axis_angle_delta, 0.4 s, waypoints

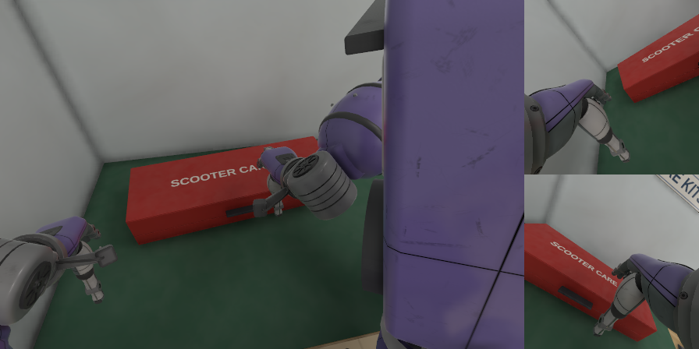R 463 -56 155, 29 -11 -95, 89 -33 31, 96, tips 15 -12 123, 21 105 125, 4 106 125, -12 107 122. L 508 285 143, 9 -2 -100, -98 17 -9, 96, tips 15 12 123, 21 -104 125, 4 -106 125, -13 -107 122. Base. Camera 163 197 550, 58 -45 -68, -61 -79 0

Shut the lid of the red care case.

right position: -1.1 -0.9 3.2; rotation: 0.36 0.93 0.00 10.4; thumb: 0.0 0.0 0.0; index: 0.0 0.1 -0.1; middle: 0.0 0.0 0.0; ring: 0.0 0.0 0.0
left position: 0.1 -0.1 0.0; rotation: 0.06 0.17 -0.98 0.5; thumb: 0.0 0.0 0.0; index: 0.0 -0.2 0.0; middle: 0.0 0.0 0.0; ring: 0.0 0.1 0.0
base: -0.1 0.0 0.0
